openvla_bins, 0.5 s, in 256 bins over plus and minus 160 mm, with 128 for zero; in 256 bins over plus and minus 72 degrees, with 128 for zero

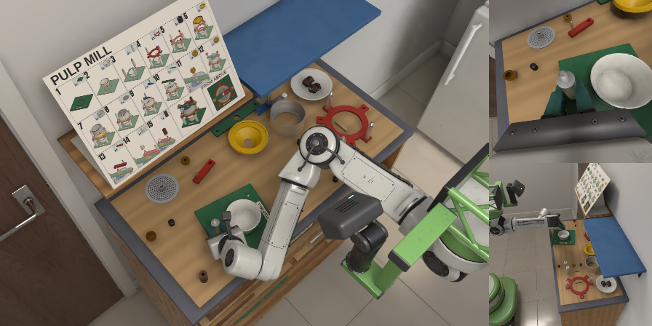R -80 192 1398, -33 -22 92, 90 -37 23, 23. Base. Camera 1359, 0 -53 -85

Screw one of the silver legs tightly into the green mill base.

128 127 128 128 128 128 97 128 128 128
